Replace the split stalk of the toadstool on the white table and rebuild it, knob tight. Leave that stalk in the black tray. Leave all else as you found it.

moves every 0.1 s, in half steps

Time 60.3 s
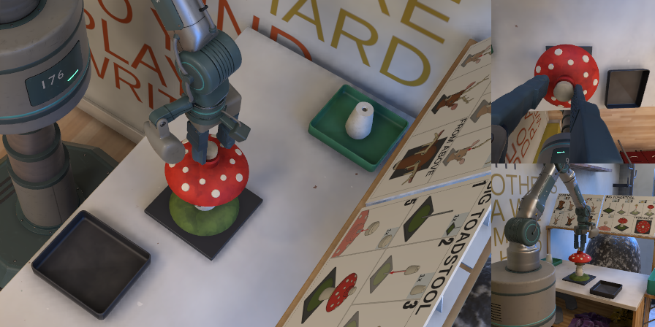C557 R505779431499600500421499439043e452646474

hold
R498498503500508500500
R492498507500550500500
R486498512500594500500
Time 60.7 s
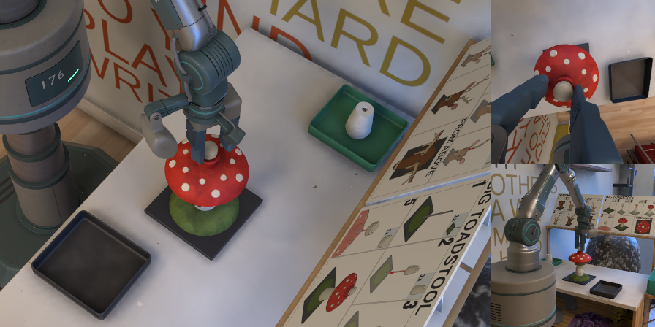C557 R504779432499600500409499460043e452646474

R489498517500616500500
R496498520500622500500
R502498520500622500500
R507498519498622500500
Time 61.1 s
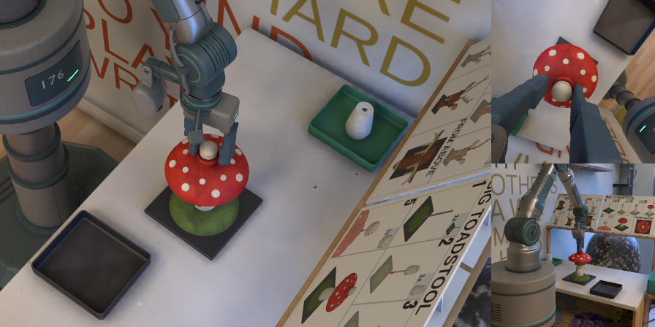C557 R503779435500600500411500546043e451644476

R511498517498622501500
R513498515500620500500
R515498511500620500500
R518496506500620500500
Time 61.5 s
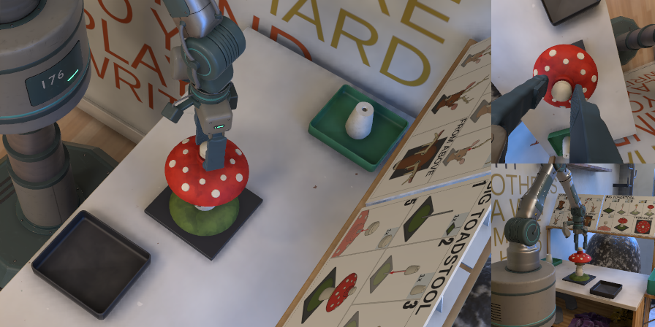C557 R507779438499600499480501598043e452645478

R518496502500622500500
R516498497500622500500
R515498494500620498500
R513498490499620498500
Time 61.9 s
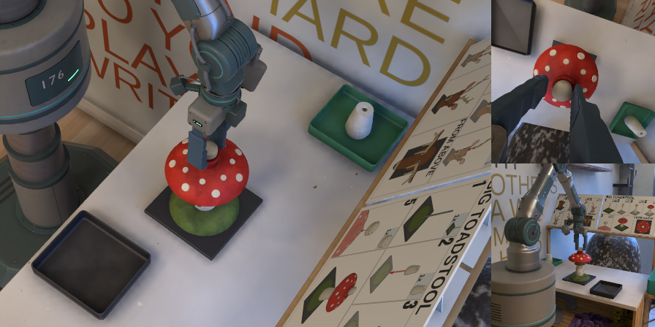C557 R511779437499600500564501577043e455646477

R510498486499622498500
R508498483500622500500
R503498483500620500500
R500496481500620500500
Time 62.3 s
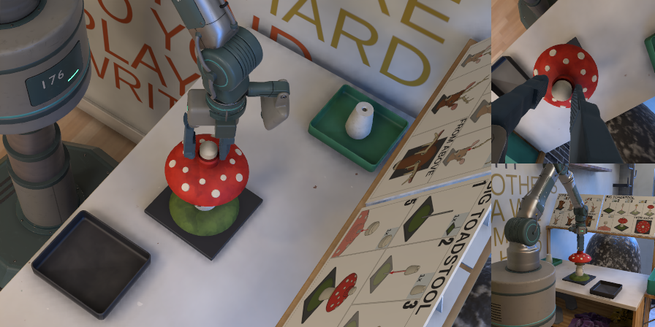C557 R512779433499600500600501497043e456648475

R493496481498620500500
R491498483498620500500
R488498485497622499500
R483498490497622499500
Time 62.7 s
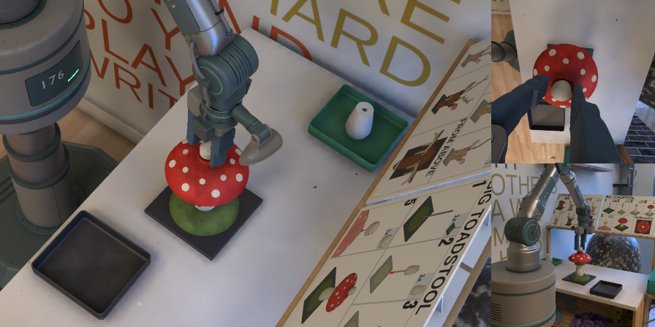C557 R511779430499600500560500420043e455648473

R480496492500620500500
R479496497500620500500
R480498504500620500500
R483498511498612502477
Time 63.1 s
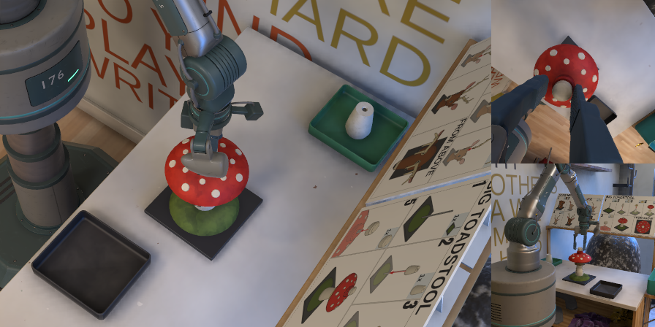C557 R507779429500600500476500403043e453647473

R489498510498572502500
hold
hold
hold
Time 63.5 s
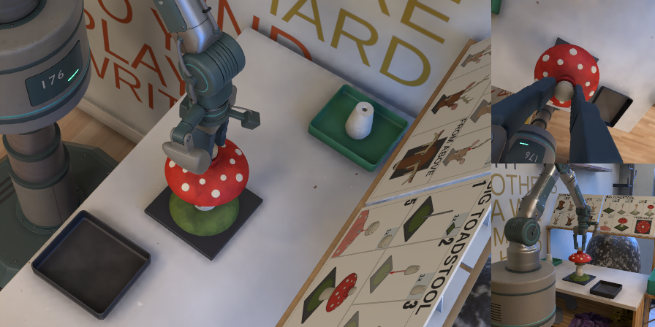C557 R506779430499600499456499410031e453647474

hold
R500498500502492499500
R504498500502450499500
R510498498502406499500
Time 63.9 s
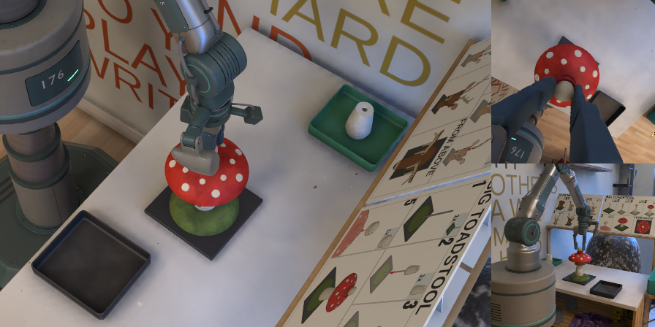C557 R507779430499600499479499402031e453647473

R513498500502384499500
R514498502502380498500
R513498508502378498500
R511498510503378499500
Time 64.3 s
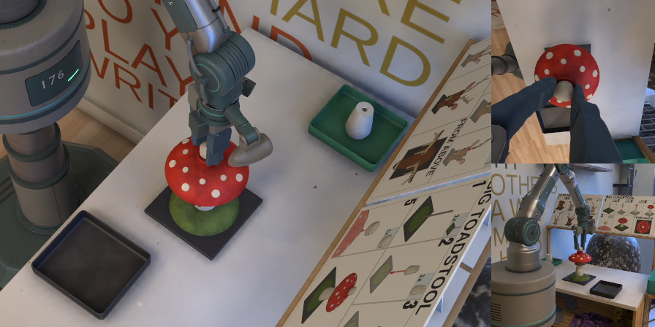C557 R510779431499600499563500423031e455648474

R509498513503380499500
R506498514503380500500
R501498516503380501500
R500498517503378501500
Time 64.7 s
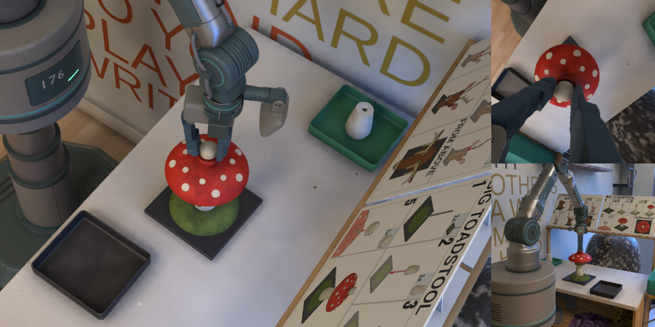C557 R512779433500600499600500501031e455647475

R494498517502378502500
R492498515502380500500
R487498512502380501500
R486498510502378501500
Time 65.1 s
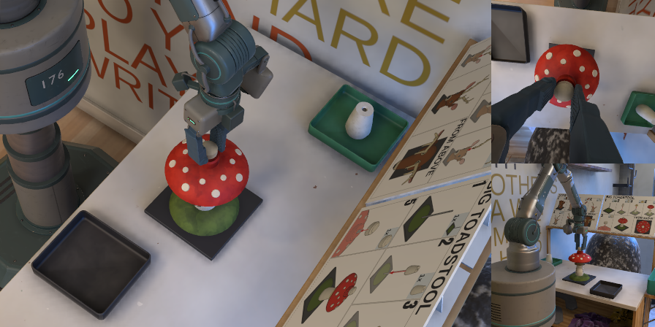C557 R510779436500600499562500579030e454646477

R484498507501378501500
R482498504501380502500
R481498500501380502500
R482498498500380502500
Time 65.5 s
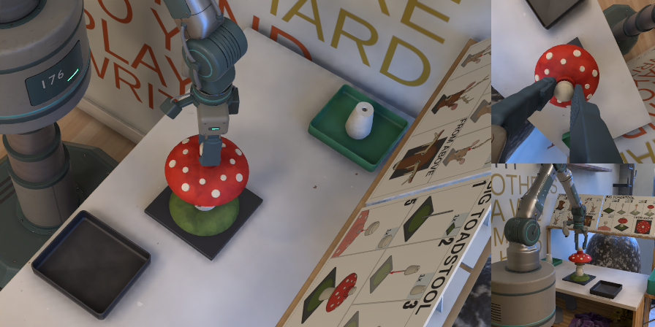C557 R507778437500600500477500597030e453645477

R483498494500380500500
R484498490500378500500
R487498487499378502500
R492498486499380501500
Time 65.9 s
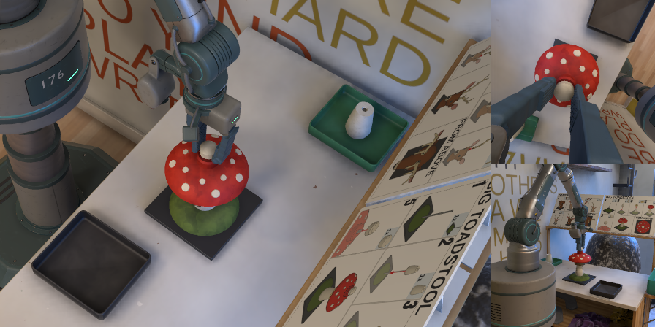C557 R504778435500600500410500543030e451644476

R495498484498380501500
R497498484498380501500
R500498484498380500500
R504498486498388500500
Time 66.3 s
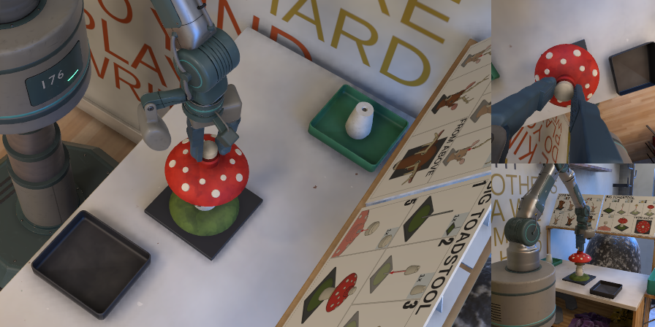C557 R504778432499600501410500457030e451645475

R503498491498428499500
hold
R498498499498496499500
hold
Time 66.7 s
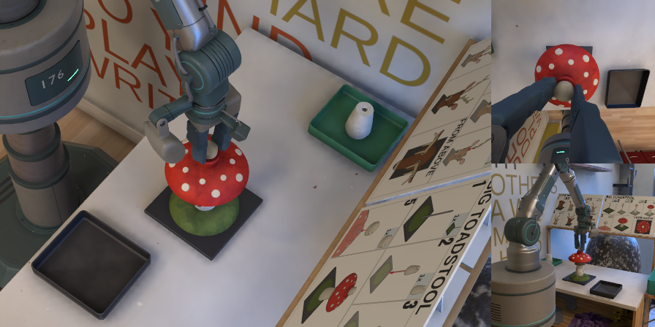C557 R505778431500600500421500438030e452646474

hold
R497498500500502500512
hold
hold
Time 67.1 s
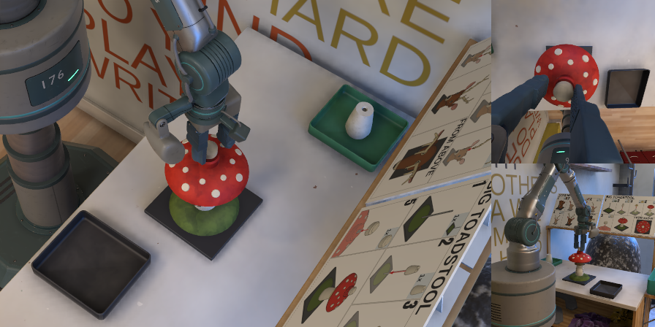C557 R505778431499600500421500439043e452646474

R499498502
R498496503500508500500
R492496507500550500500
R487498511498596499500
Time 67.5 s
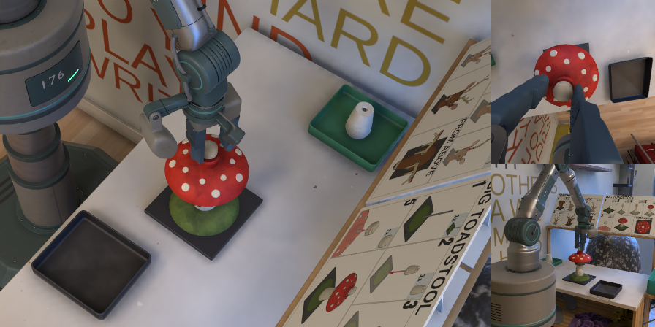C557 R504778432500600500408500460043e451645474

R489498517498618499500
R496498522499620502500
R502498522500620502500
R507498519500620500500
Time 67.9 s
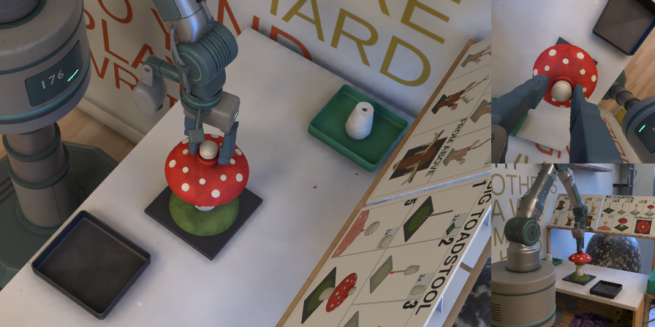C557 R503778436499600500411500546043e451644476

R510498515500622500500
R513498513500622500500
R517498511500620500500
R517496507500620500500
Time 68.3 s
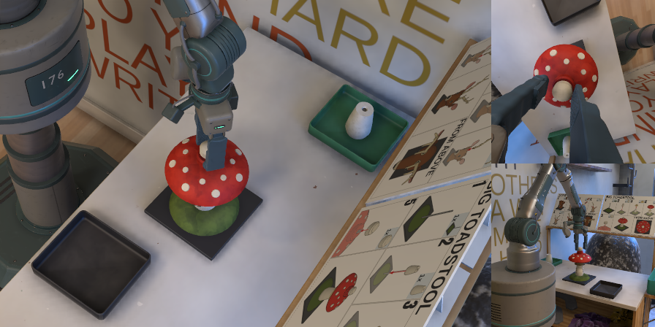C557 R507778438499600500480500598043e452645478

R516496503500622500500
R516498497500622500500
R517498493500620500500
R513498490499620498500
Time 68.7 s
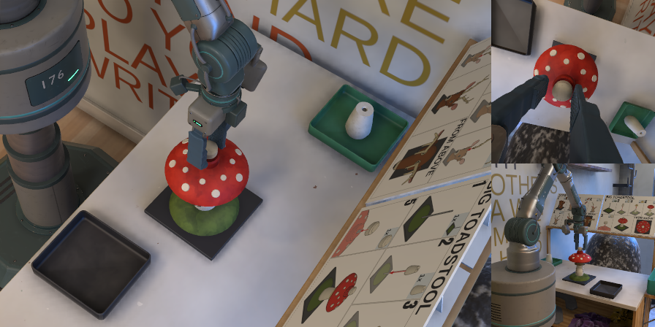C557 R511778437499600500564501576043e455646477

R510498486499620498500
R507498484500622500500
R504498481500622500500
R500498481498620499500
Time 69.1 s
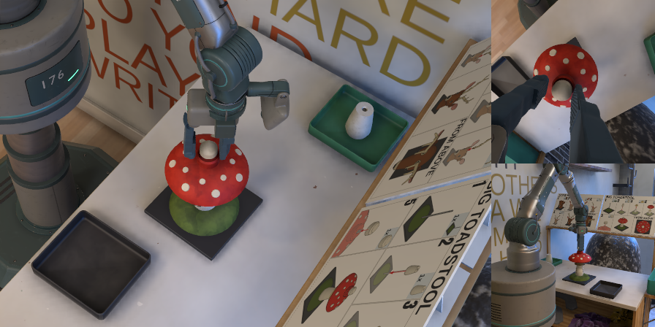C557 R512779433499600500600501497043e456648475

R493496481498620500500
R489496483498620500500
R486498486498620501500
R485498488500622500500
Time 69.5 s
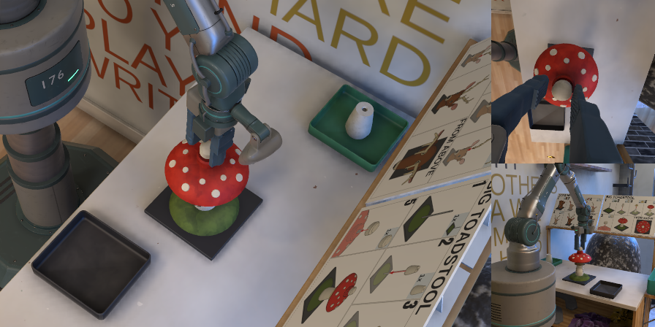C557 R510779430499600500560501420043e455648473

R483496492499622499500
R479496497497620501500
R479498506499620502500
R483500511500612500477
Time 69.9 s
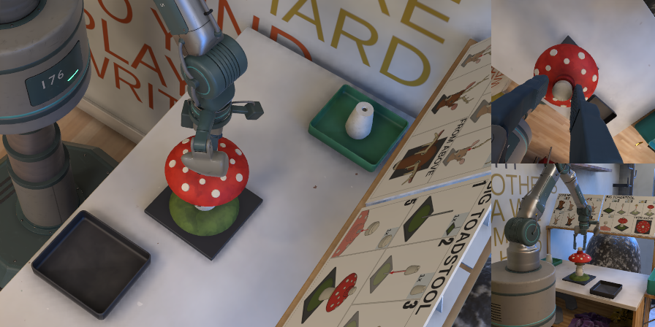C557 R507778429500600500476500403043e453647473

R491498507500572500500
hold
hold
R500498500500490500500
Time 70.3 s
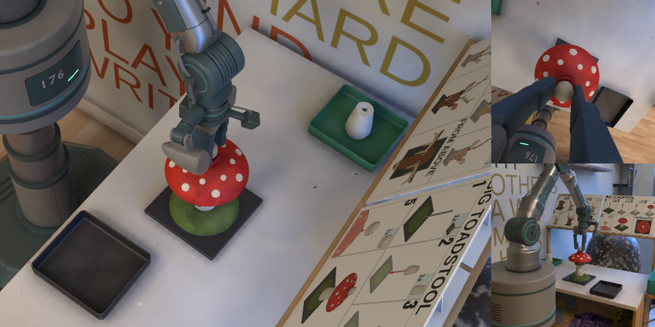C557 R506778430500600500456500410031e452646473

R504498500500450500500
R510496497500404500500
R513496500500382500500
R512496503502380500500
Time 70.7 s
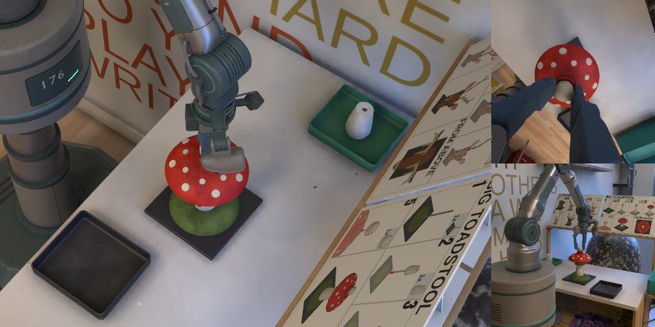C557 R509778430499600499523500403031e454647473

R511496507502380498500
R511496510503378499500
R509496513503378499500
R506496514501380499500
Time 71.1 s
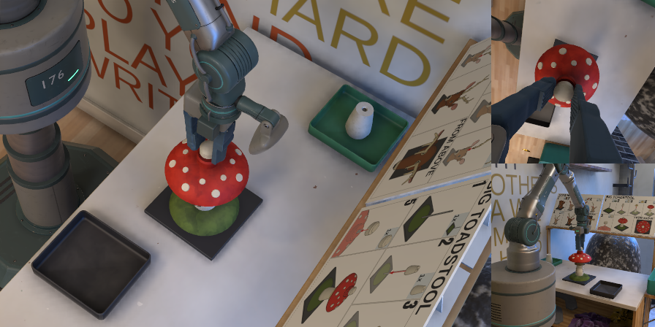C557 R511778432499600499590500457031e455648474

R501496516502380499500
R497496516503378501500
R494498515502378502500
R490498515502380500500
